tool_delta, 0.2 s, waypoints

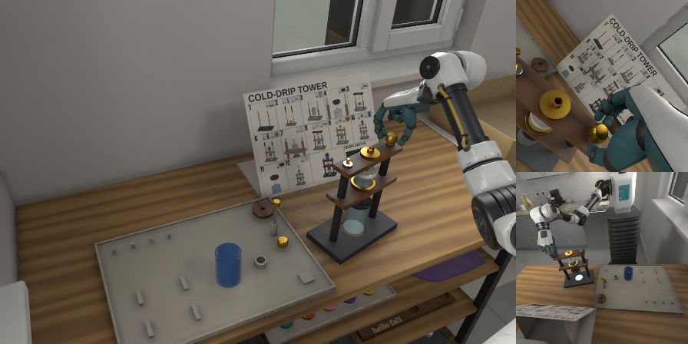R 337 551 900, 1 100 0, -71 1 70, 34, tips 15 22 124, 24 71 125, 7 71 125, -10 40 66, -22 39 59. Base. Camera 825, 2 60 80, 100 -4 0

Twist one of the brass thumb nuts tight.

R500501500499500466501t500500500i500501500m500500500r500500500l500500500 B500500500
